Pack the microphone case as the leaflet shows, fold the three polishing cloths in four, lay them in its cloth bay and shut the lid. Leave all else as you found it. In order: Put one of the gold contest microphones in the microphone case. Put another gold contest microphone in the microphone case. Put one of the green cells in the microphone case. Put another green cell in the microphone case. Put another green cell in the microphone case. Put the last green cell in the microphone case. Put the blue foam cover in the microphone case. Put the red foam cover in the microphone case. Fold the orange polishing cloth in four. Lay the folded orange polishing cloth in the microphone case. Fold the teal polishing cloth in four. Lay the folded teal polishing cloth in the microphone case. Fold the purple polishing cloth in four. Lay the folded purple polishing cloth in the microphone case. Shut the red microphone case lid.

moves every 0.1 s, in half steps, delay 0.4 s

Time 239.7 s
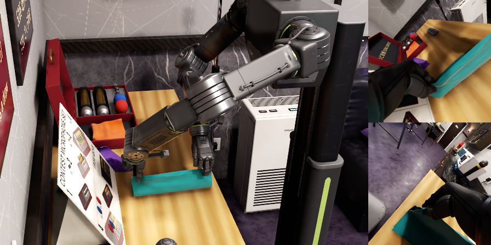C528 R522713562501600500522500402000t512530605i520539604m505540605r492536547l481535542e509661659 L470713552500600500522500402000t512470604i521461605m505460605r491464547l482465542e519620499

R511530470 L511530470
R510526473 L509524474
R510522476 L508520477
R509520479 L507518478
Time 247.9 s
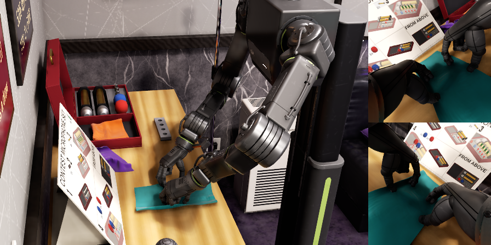C528 R496726565507597475409496458036t513514605i520561606m506563605r492534555l482533550e541677657 L499726544496597526600504501036t513486605i520439606m506437605r492467556l482468550e546635481

Rt499508499i500494500m499494500 Lt499495500i500506500m500505500
Rt499508499i500494500m500494500 Lt499495500i500506500m500505500
Rt499507499i500494499m500494499 Lt500494500i500507500m500506500
Rt499505500i500494500m500499500 Lt500494500i500507499
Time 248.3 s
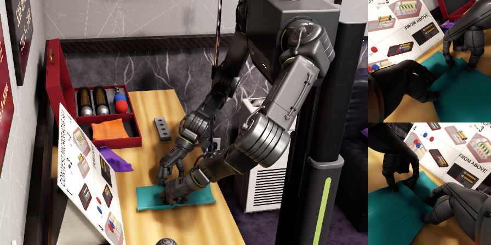C528 R496726565507596475409496458026t514517605i520553606m506558605r492534555l482533550e541677657 L499726544496596526600504501026t513483605i520447606m506441605r492467556l482468550e546636481

Rt500504500i500494500 Lt499494500i500508499m499506500
Rt500505500i500494499 Lt499493499i499506498m499506500
Rt500506500i500494498 Lt499493500m499506500
Rt499506500 Lt500493499m500500499
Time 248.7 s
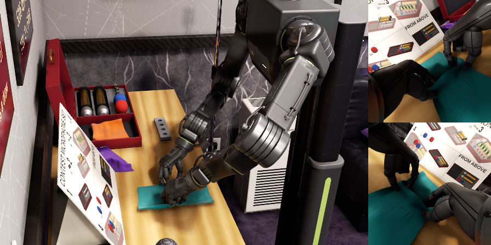C528 R496726565507596475409496458012t513525605i520546606m506554605r492534555l482533550e541677657 L499726544496596526600504501017t513478605i520453606m506444605r492467556l482468550e546636481

Rt499507499 Lt500492499
Rt500514495i497493497m499493498r500500499l500500499 Lt501486496i498505498m499506498r500500499
Rt502525489i494488494m499488495r500500497l500500498 L502504499499500498500t502476490i496511495m499512496r500500498l501499498
Rt503532483i492484492m499484493l501500498 Lt504469484i494515492m499516493r500500497
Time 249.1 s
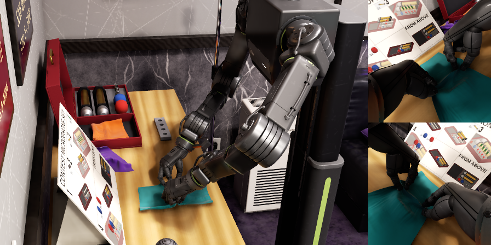C528 R496726565507596474409496458008t513528605i521542606m506554605r492534555l482533550e541677657 L499726544496596526600504501006t512473605i520461605m506449606r492467556l482468550e546636481

Rt503531484l501500498
Rm499489495r500500498l501500498 Lr500500498l500500498
Rr500500498 Lt503470485r500500498
Rr500500498l500500498 Lr500500498l500500498
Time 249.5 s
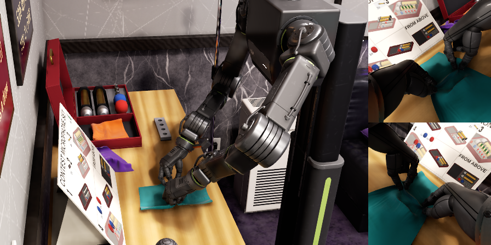C528 R496726565507596475409496458002t514531605i523541605m506551604r492534554l482533549e541677657 L499726544496596526600504501002t513471605i520460605m505452604r492467555l482467549e546636481

Rr500500498l500500498 Lt503470485r500500498l500499498
Rr500500498 Lr500500498
Rr500500498l500500498 Lr500500498l500499498
Rt503530484l500501498 Lr500499498
Rr499501499 Ll500499498
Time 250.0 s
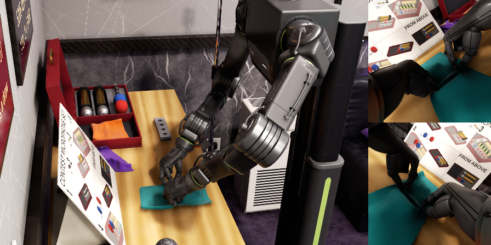C528 R496726565507596475409496458000t514532605i523541605m507547603r492534550l482533545e541677657 L499726544496597526600503501000t514469605i521459605m508454604r492467551l482466546e546636481

hold
Rr500501499l500501499 Lr500499499
R502500503r500501499 L502500499
R502494503 L502494499
R501488504r500501499 L502488499r499499499
R500484503t504529485 L502482499
R499470506 L501470502e494478492
R496452508 L498452504m497510495e492468489
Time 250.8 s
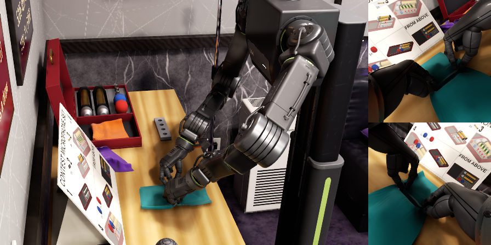C528 R496726565507596475409496458000t513533604i523541605m507547603r492535547l482535543e541677657 L499726544497597526600503501000t514469605i521459605m508454604r492465547l482465543e546635481

R493436510m498490495 L495436506e492460486
R491428511 L491428509m497510495e494456485
R492426513 L491426509e495454486
R492426513 L493426507t503469485e498456487
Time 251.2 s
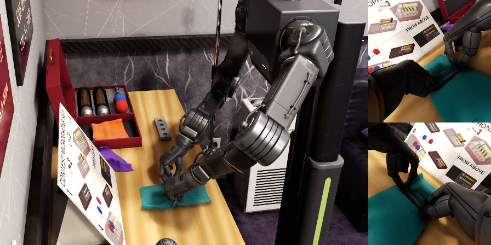C528 R496723565507596475409496458000t512534604i523541605m507547603r492536547l482535542e541677657 L499723544497597526600503501000t514469605i521459605m507455603r491464547l482465543e546634480

R492426513 L493424507m498511494e495452489
R492426513 L493426507
R486430518e470488509 L488430514
R474438529e466484517 L476438525
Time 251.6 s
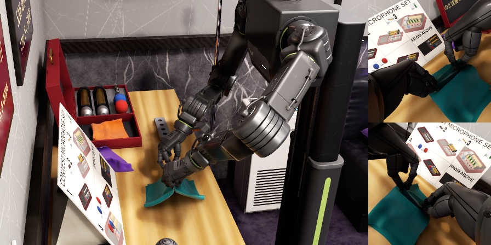C528 R494711567507596475409496458000t512534604i523541605m507547603r492536547l482535542e538677659 L497711546497597526600503501000t513469605i521459605m506455604r491464547l482465543e545627478

R465446537e465480527 L466446534
R460450543e468478530 L460450541
R466460539e474482526 L466458534
R479474525e483488517 L481474521
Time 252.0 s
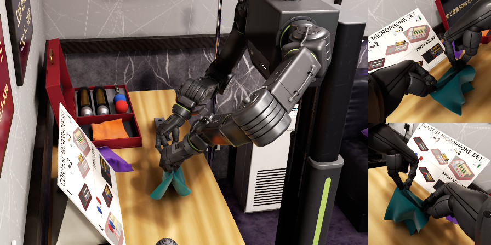C528 R492698569507596475409496458000t512534604i523541605m507547603r492536547l482535542e534675660 L495698548496597526600503501000t513469605i522458605m505455604r491464547l482465543e544619476

Re491496509
hold
hold
hold
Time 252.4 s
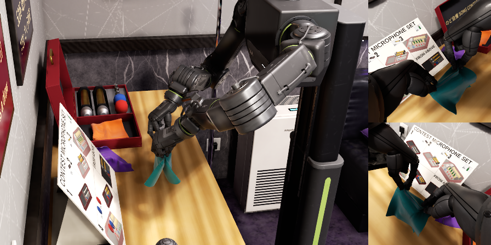C528 R486690575507596475409496458000t512535604i523541605m507547604r492536547l482535542e529672664 L489690554497597526600503501000t512468605i522458605m505455604r491464547l482465543e537614479

hold
hold
hold
hold
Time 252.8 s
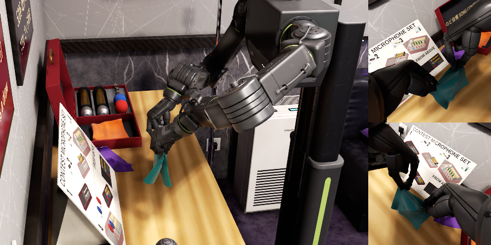C528 R486690575507596475409496458000t511535604i523541605m507547604r492536547l482535542e528671665 L488690555497597526600503501000t513468605i522458606m505455604r491464547l482465543e535614480

hold
hold
hold
hold
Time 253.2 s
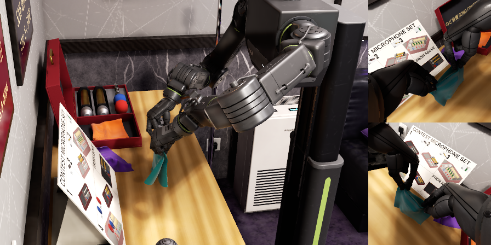C528 R485690576507596475409496458000t511535604i523541605m507547604r492536547l482535542e528671665 L488690555497597526600503501000t513467604i522458606m505455604r491464547l482465543e535614480

hold
hold
hold
hold
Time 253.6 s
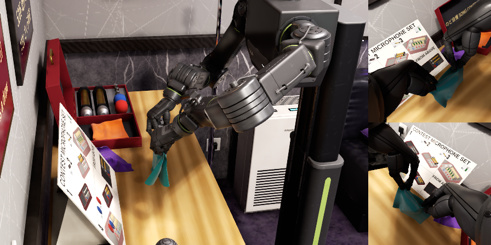C528 R485690575507596475409496458000t511535604i523541605m507548604r492536547l482535542e528671665 L488690555497597526600503501000t513466604i522457606m505455604r491464547l482465543e535614480

hold
hold
hold
hold
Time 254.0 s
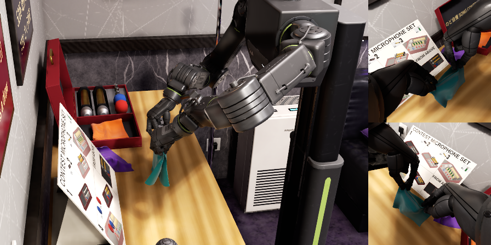C528 R485690575507596475409496458000t511535604i523541605m507548604r492536547l482535542e528671665 L488690555497597526600503501000t513466604i522457606m505455604r491464547l482465543e535614480

hold
hold
hold
hold
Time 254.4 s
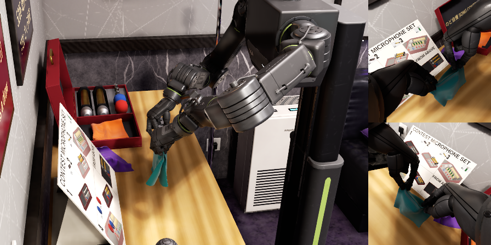C528 R485690575507596475409496458000t511535604i523541605m507548604r492536547l482535542e528671665 L488690555497597526600503501000t513466604i522457606m505455604r491464547l482465543e535614480

hold
hold
hold
hold
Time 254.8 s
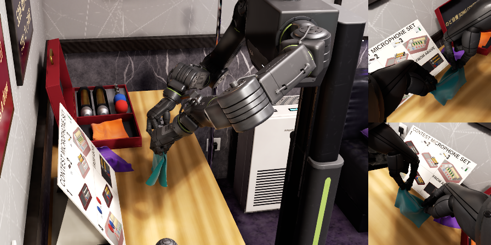C528 R485690575507596475409496458000t511535604i523541605m507548604r492536547l482535542e528671665 L488690555497597526600503501000t513466604i522457606m505455604r491464547l482465543e535614480

hold
B500498500
B500489500
B501475500
R499500513498500501500 B502461500
R497500517 B502451500
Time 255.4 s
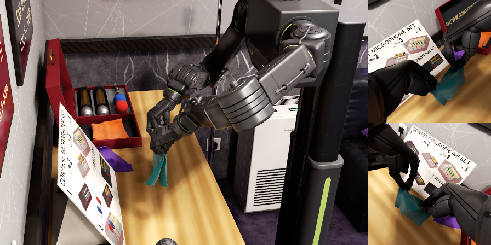C528 R485690575507596475409496458000t511535604i523541605m507548604r492536547l482535542e528671665 L488690555497597526600503501000t513466604i522457606m505455604r491464547l482465543e535614480

B502444501
B502441501
R503498500 B502442500
B502448500
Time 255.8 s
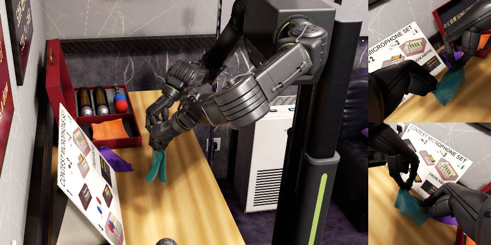C528 R484690583507597475409496458000t511535604i523541605m507548604r492536547l482535542e526671675 L486690563496596527600504501000t513466604i522457606m505455604r491464547l482465543e533614490

B502457500
B501469500
B501483500
hold
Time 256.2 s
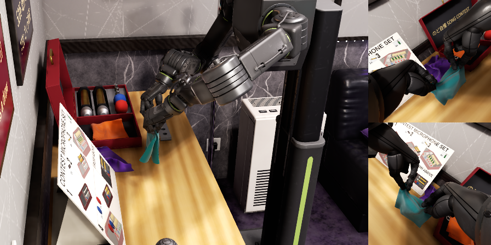C528 R477690609507596474409495458000t511535604i523541605m507548604r492536547l482535542e520671698 L480690589497597526600503501000t513466604i522457606m505455604r491464547l482465543e527614514

hold
hold
hold
hold
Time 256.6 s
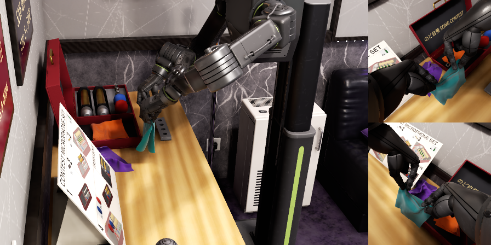C528 R474690623507596474409495458000t511535604i523541605m507548604r492536547l482535542e517671712 L476690603497597525600503501000t513466604i522457606m505455604r491464547l482465543e524614527

hold
hold
hold
hold
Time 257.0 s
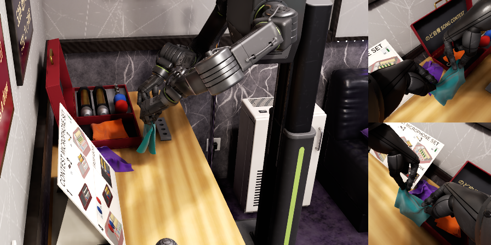C528 R474690621507596474409495458000t511535604i523541605m507548604r492536547l482535542e517671712 L477690601497596526600503501000t513466604i522457606m505455604r491464547l482465543e524614527

R503498500 L503498500
hold
R490492510 L489490508
R469478522 L468478518
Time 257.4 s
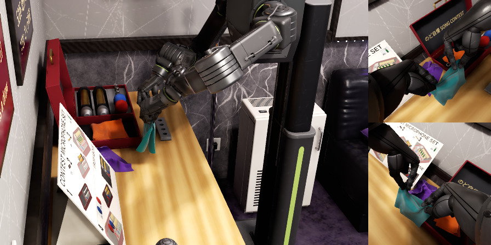C528 R474690622507596474409495458000t511535604i523541605m507548604r492536547l482535542e517671712 L477690602497597526600503501000t513466604i522457606m505455604r491464547l482465543e524614527

R445472537502500499500 L446472531
R430478550 L432478546
R423488557 L423488555e434488559
R420496564 L421494559e436494562
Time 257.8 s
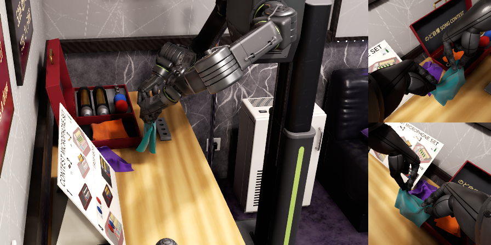C528 R474689622507596474409495458000t511535604i522540605m507548604r492536547l482535542e516671712 L476689602497597526600503501000t513466604i522457606m505455604r491464547l482465543e523614528

R420496564 L421496559e438496569
R421498561 L423496557e446502568
R422498556 L426498551e452500566
R424498549 L427498542e460500561
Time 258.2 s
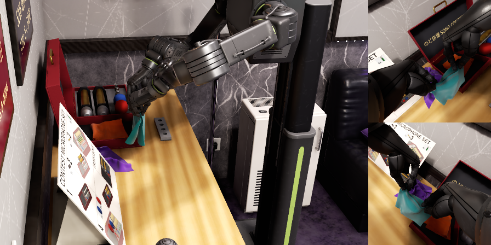C528 R463686629508596475409497458000t511535604i522541605m507548604r492536547l482535542e511667716 L466686609497597526600503501000t513466604i522457606m505455604r491464547l482465543e515611535

R426500538 L429500531e465498557
R429500528 L430500523e470500554
R432500522 L433500516e476500546
R432500519 L433500513e478502548
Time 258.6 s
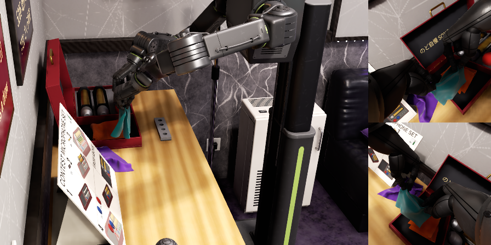C528 R449686640508596475409497458000t511535604i522541605m507548604r492536547l482535542e507662722 L452686620497597526600503501000t513466604i522457606m505455604r491464547l482465543e505611547

R433502516 L434502510e479504550
R433502516 L435502509e478506552
R433502516 L435502509e481510553
R433502516 L434500510e486522552
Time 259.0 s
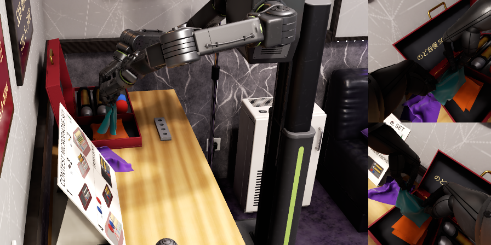C528 R437686645508596475409497458000t511535604i522541605m507548604r492536547l482535542e503658723 L439686625497597526600503501000t513466604i522457606m505455604r491464547l482465543e500611556

R449506514 L449506507e492530540
R473514510 L473516504e497530527
R495524506 L497524500e499524516
R508528504 L509526499
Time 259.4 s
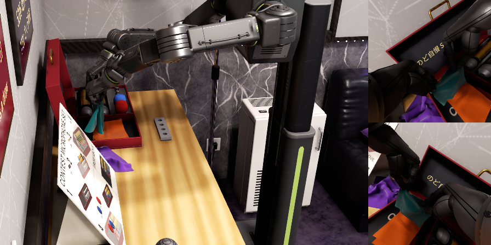C528 R425687648508596475409497458000t511535604i522541605m507548604r492536547l482535542e498656719 L427687628497597526600503501000t513466604i522457606m505455604r491464547l482465543e496611565

R513530505 L515530497
R519532506 L519532499
R523534505 L524532500
R525534507 L528534502
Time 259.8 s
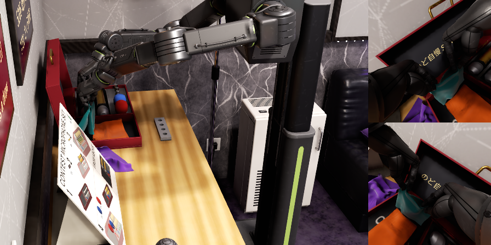C528 R418689650508596475409497458000t511535604i522541605m507548604r492536547l482535542e495654717 L421689630497597526600503501000t513466604i522457606m505455604r491464547l482465543e495616570

R527532507 L528532502
R529530509 L531530502
R531528510 L531528502
R530528508 L531528502
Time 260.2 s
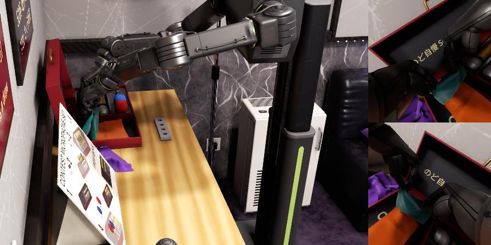C528 R421695651508596475409496458000t511535604i522541605m507548604r492536547l482535542e498657718 L423695630497597526600503501000t513466604i522457606m505455604r491464547l482465543e496619571

R530528508 L531528502
R530528508 L530528501
R525522507 L526522501
R516514506
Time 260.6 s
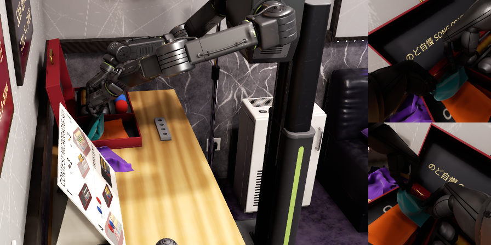C528 R425701652508596475409496458000t511535604i522541605m507548604r492536547l482535542e502659720 L428701631497597526600503501000t513466604i522457606m505455604r491464547l482465543e497624570

hold
L504500495
hold
hold
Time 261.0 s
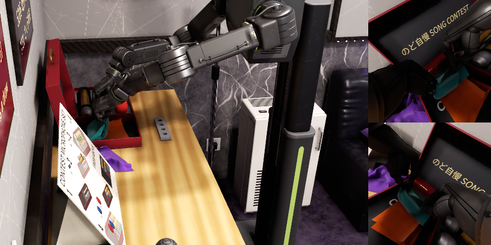C528 R430705653508596475409496458000t511535604i522541605m507548604r492536547l482535542e506661722 L433705632497597526600503501000t513466604i522457606m505455604r491464547l482465543e499628569

R513508505 L513508498e500502500
R525518507 L526518501e504512499
R534528510 L534526503e508520497
R534528510 L537528503e510524497
R537530510 L537530503e510524497
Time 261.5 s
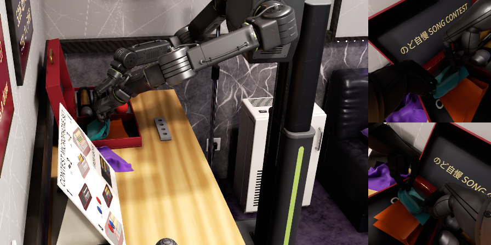C528 R431706653508596475409496458000t511535604i522541605m507548604r492536547l482535542e506661722 L433706633497597526600503501000t513466604i522457606m505455604r491464547l482465543e499628569

R536530509 L537530503e510524497
R536530509 L537530503e512526499
R534530510 L535528504e512524499
R531526510 L532526504e512522499
